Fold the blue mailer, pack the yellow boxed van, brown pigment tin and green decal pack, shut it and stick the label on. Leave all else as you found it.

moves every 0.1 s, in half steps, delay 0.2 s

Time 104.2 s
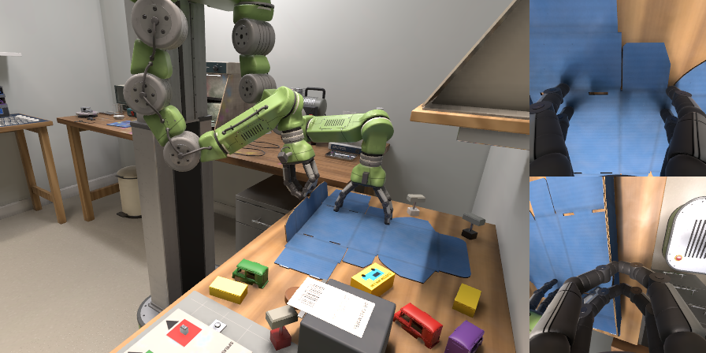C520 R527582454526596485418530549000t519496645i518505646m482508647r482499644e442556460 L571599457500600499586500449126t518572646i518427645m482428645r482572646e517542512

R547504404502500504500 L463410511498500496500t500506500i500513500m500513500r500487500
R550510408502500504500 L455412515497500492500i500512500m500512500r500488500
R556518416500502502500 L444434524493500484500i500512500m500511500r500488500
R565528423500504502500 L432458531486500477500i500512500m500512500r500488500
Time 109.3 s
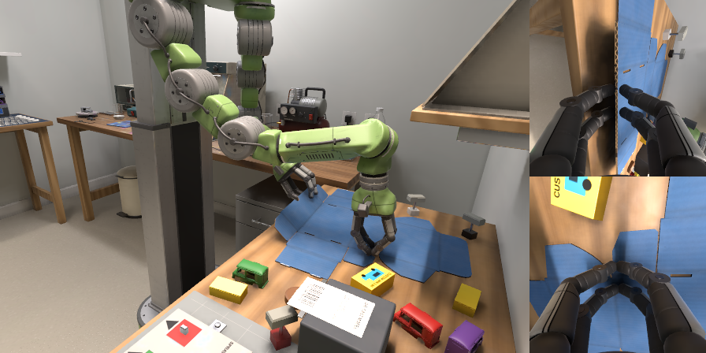C520 R562597407510599494417512554000t519492645i518505646m482507646r482494645e483541440 L535593475566563458553422466003t518508647i518489647m482490647r482510647e483551576

R496514498 L506470494509500515500t500491495i500515493m500515492r500487493
L509464491511500519500t500482489i500529485m500529482r500474484
R496512498500500502500 L511460491514500521500t500475483i500538476m500539472r500465474
L513458491514500521500t500476484i500535477r500466475
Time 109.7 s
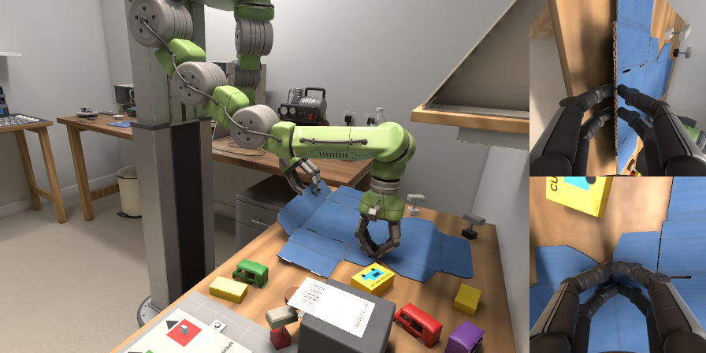C520 R563598407502600499416502555000t519492645i518504645m482506645r482494645e490534436 L537588475559571461559429461000t518505646i518490646m482492647r482506646e478551573

L517460489514500523500m500537474
L521458486516500525500r500467476
R494514500 L521456484516500525500
Ri500498499m500498500 L523458482516500523500
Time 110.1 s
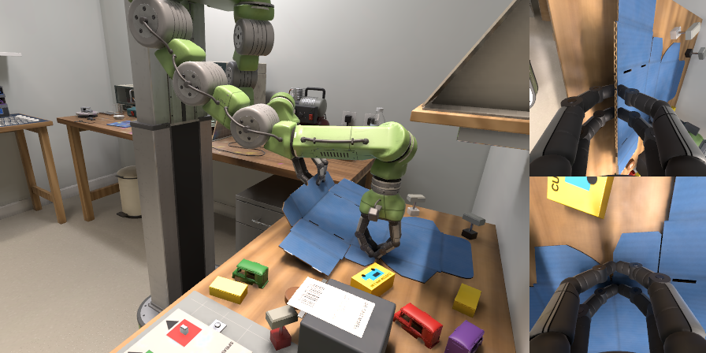C520 R563598407502600499416502554000t519492645i518504645m482506645r482494646e491533436 L540580473546583469570445454000t518504645i518492645m482493646r482505645e479552560

L527462480516500525500
Rt500502499 L528464478516500525500
Ri500498500 L532464478516500525500
Rr500503498 L534464475516500523500
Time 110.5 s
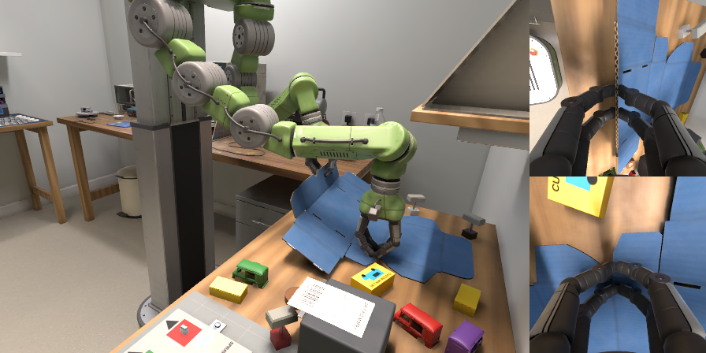C520 R563598407502600499416502554000t519492646i518504645m482506644r482493646e491533436 L545572470529594480578465448000t518504645i518492645m482493646r482505645e488549542

Re498506502 L548458466514500521500e563432431
Re498508502 L561454457511500517500e567420431
Rt500502499 L571458453507500512500e569432435
Ri500499500e498502502 L573468451502498506500i500533480m500536475e564452439
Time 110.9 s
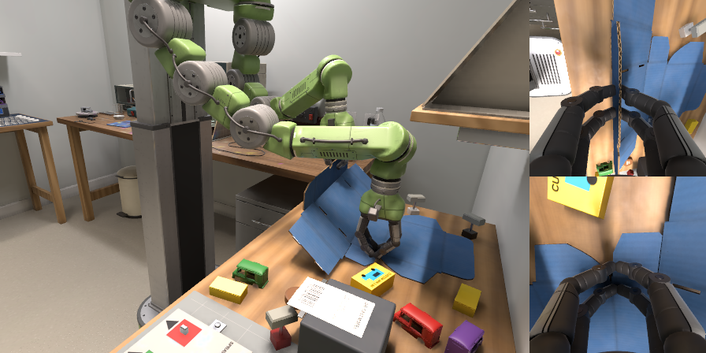C520 R563598407502600499416502554000t519491645i518504645m482505644r482492645e491533436 L554563464513599491582485445000t518504646i518492645m482493646r482505645e500536526

L571480451502498502500
L565490453
Rr500503499 L551500460500500500500
L528508474
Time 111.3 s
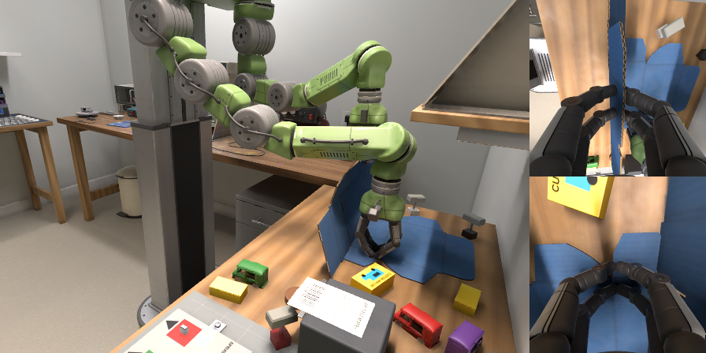C520 R563598407502600499416502555000t519491645i518504645m482505645r482493645e491534436 L569556455507600495583492445000t519505646i518492645m482493645r482506646e515523511

L478510504498500496500
L432514533498500494500
R494510502m500499500 L407526549498500494500
R494506502 L405538551495500492500
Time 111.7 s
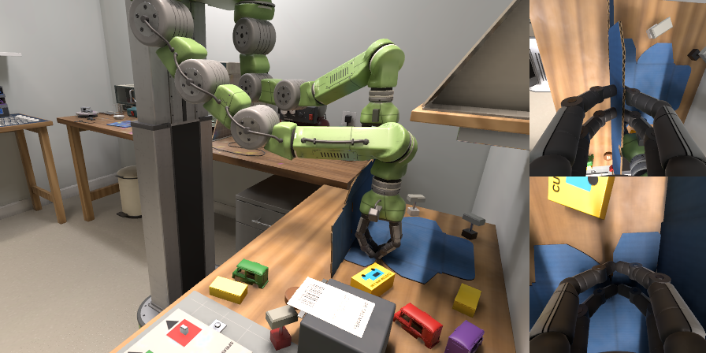C520 R563598407501600499416502555000t519491645i518504645m482506645r482493645e491534436 L571556454507600495583491445000t519505646i518493644m482493645r482506646e520521508

R492496503500502498500 L409552551491500485500i500532481r500465475
R490488505498502496500t500502499 L417562550488500477500e403574601
R488480507496500496500e490516505 L435556541486500473500e415566596
R487476509498500496500t500498501i500503501m500503502r500496501 L452548530484500471500
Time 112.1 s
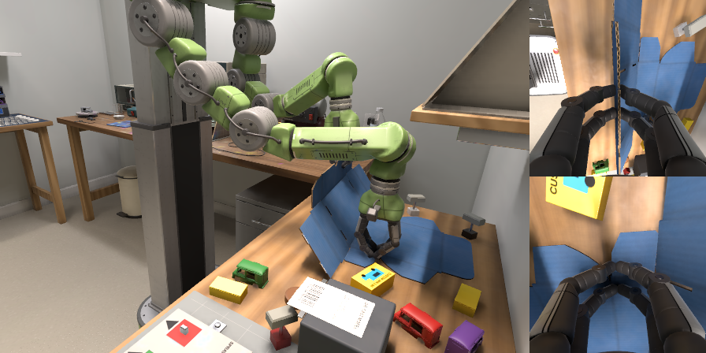C520 R562598407502600499417502555000t519491645i518505646m482506645r482493645e490534437 L552565464516598488582480446000t518505645i518492645m482494645r482506646e502534524

R487476509498500496500 L464544525482500473500i500533479
R486480507498500496500t500499501 L468544522482500473500
R487482513498500496500t500501500i500500501m500501500 L473542518484500473500
R483484519t500502500i500499500m500499500r500500501 L477542514486500475500
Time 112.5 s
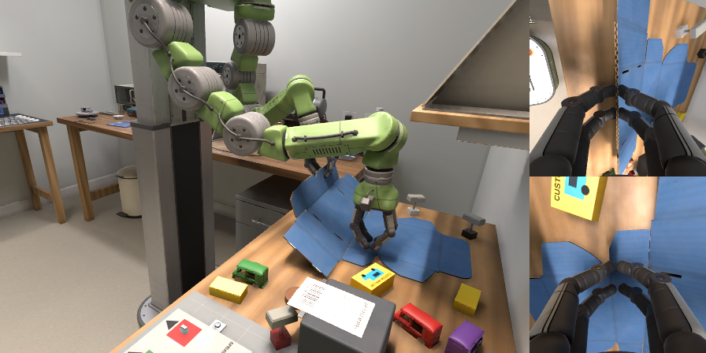C520 R560593408505600497417506555001t519490646i518507647m482508647r482490646e486538439 L543575471536590476575456451000t518504645i518492645m482493645r482506645e485546545

R482484523t500502500m500498500 L479542514484500475500
R480486530500500500500t500507496i500486493m500487493r500511494 L479544514484500475500
R474496552t500517490i500472482m500473483r500526484 L481550511484500473500
R465510575502500502500t500519488i500470480m500472481r500527482 L483554511482500471500
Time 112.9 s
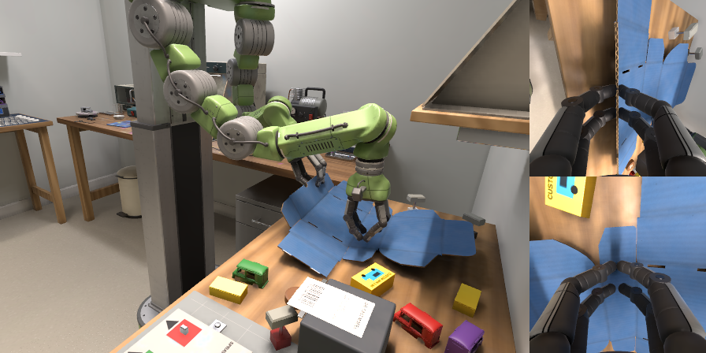C520 R557589413507600496417508555000t519492646i518506647m482507647r482489647e482541441 L539584474553578466565437457000t518505645i518492645m482493645r482506645e478550564

R464522585508500505500t500512494i500480489m500483490r500517491 L487544509484500475500
R470530580514500505500t500504497i500491495m500493496r500506497 L490530505489502483500
R486534555512500503500t500498501i500499500m500501501r500498501 L496516500493502492500
R502532532t500498500m500501501r500498501 L498506498498500498500
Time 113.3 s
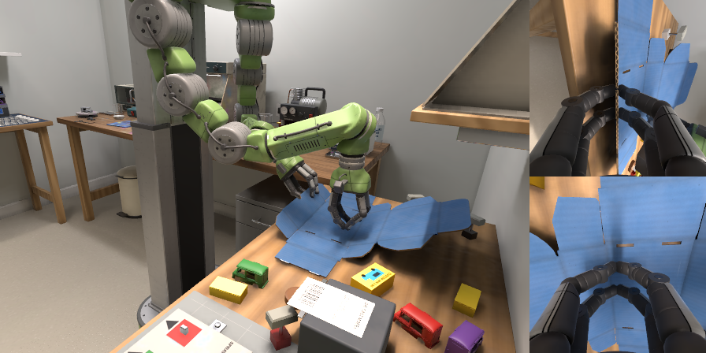C520 R550592429505600500417505555000t519493645i518503645m482503644r482493644e475547448 L536594476566562457551421466000t518504645i518492645m482493646r482506645e480549577

R507522516i500499499m500501500
R502516506i500499499 L498500500
R500508502t500510495i500486492m500486492r500514493
Rt500512495i500483491m500483491r500517492
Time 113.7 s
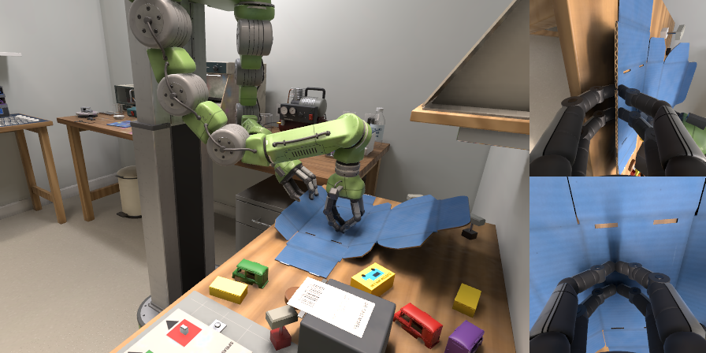C520 R551598436504600503417502555000t519490645i518504645m482505645r482490645e474549451 L536595475567559456550420467000t518504645i518492645m482493646r482505645e481549579

Rt499521489i500471481m500472482r500528483
Rt499524487i500468477m500469478r500532479
R496506500i500468477m500469478 Lt500481489i500526486m500528483r500473483
R498512500502494500500r500532479 L498494498500498500500t500493496i500509496m500510495r500490495
R500518498502492500500t500523486m500469478 L498488496500496500500t500501500i500499500m500499500r500501500
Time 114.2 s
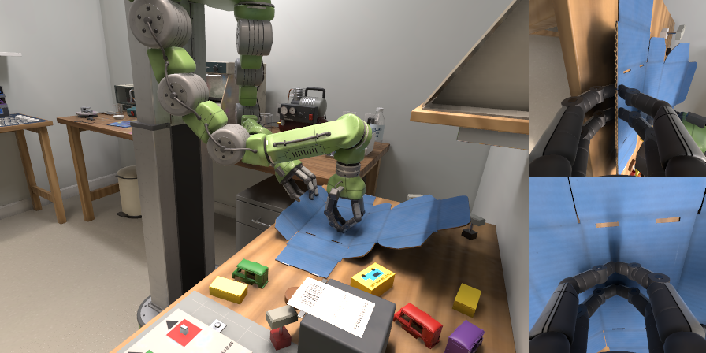C520 R551598436505600503417502555000t519493644i518502644m482503643r482493644e474549451 L536595475567560456550420467000t518504645i518492645m482493646r482505645e481549578

R500524498502494502500t500523487i500466477 L498482494498496500500t500501500
R500528498 L499478492500496504500t500502500i500499500m500499500r500501500
R498528498502498500500m500468478r500533479 L505478490511496517500t500502500i500499499m500500499r500502500
L515478487520498533500t500506500i500496499m500496499r500506500
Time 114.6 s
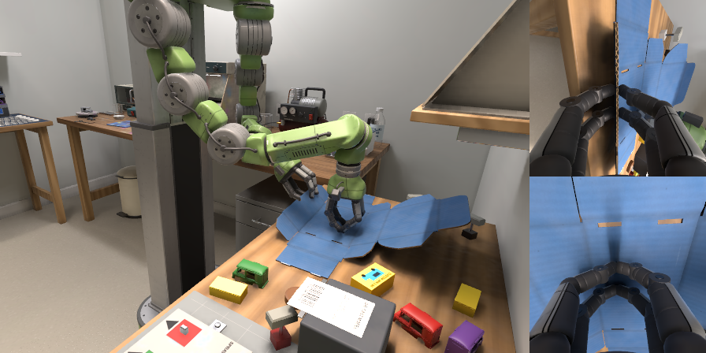C520 R551599436504600503415502552000t519494644i518503644m482502643r482493644e475548450 L536593475568559457550420469001t518506646i518489646m482490647r482507646e482550577

L521476484523500538500t500512501i500488500m500489499r500512501
L525474484523500540500t500513501i500485500m500487499r500513501
L529478482525500540500i500487500m500489499
L533480480525500540500t500505500i500491499m500493499r500505500
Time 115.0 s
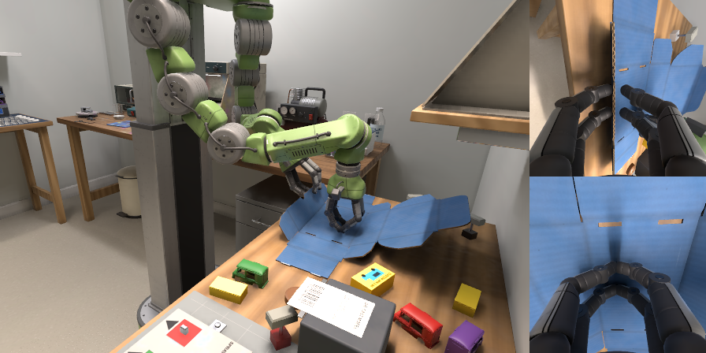C520 R551599436505600502415503552000t519494644i518503644m482502644r482493644e475548451 L537588474555576467565435461014t518513646i518483646m482483647r482513646e479551566

L536484477523500538500m500498499
L540490477521500537500i500499500m500502500
L540496477516498529500i500503500m500505499r500501500
L540500477511498519500i500505500m500507499
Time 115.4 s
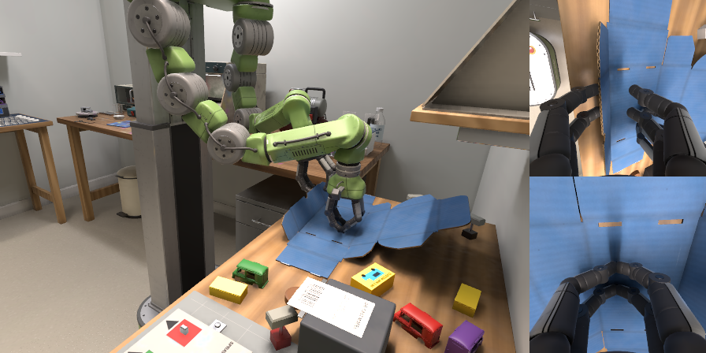C520 R551599436505600502415503552000t519494644i518503644m482502644r482493644e475548451 L542585470530594482580465451039t518523647i518468646m482469646r482522647e486550544

L537506479507500510500i500506500m500510499
L533510480i500507500m500511499
L529516482502500500500i500506500m500511499
L525520486502498502500i500506500m500510499
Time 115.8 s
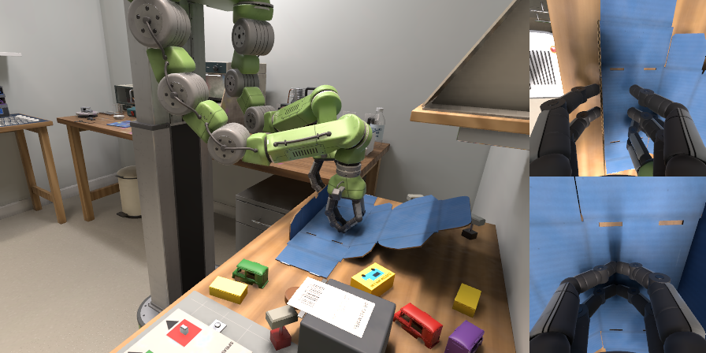C520 R552599436505600502415503552000t519494644i518503644m482502644r482493644e475548451 L549584466515598490584483449038t518523647i518469646m482470646r482523647e496546530

L521520488
L517518491
L512514493i500500501m500505500
L502508498
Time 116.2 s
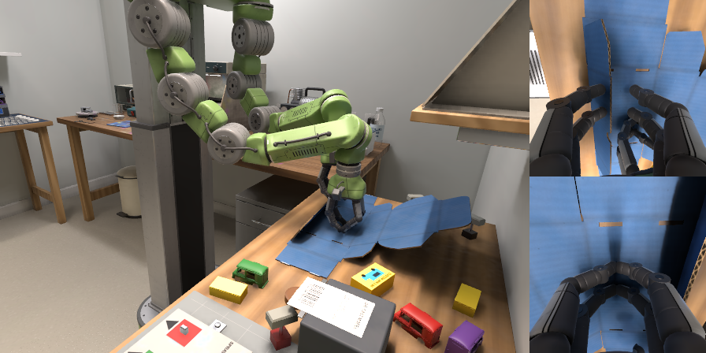C520 R552599436505600502415503552000t519494644i518503644m482502644r482493644e475548451 L554587463513599491585484449031t518523647i518476646m482477646r482523647e500545526

L486494507i500501500
L471486516i500501500m500503500
L464486523m500501500
L462492523
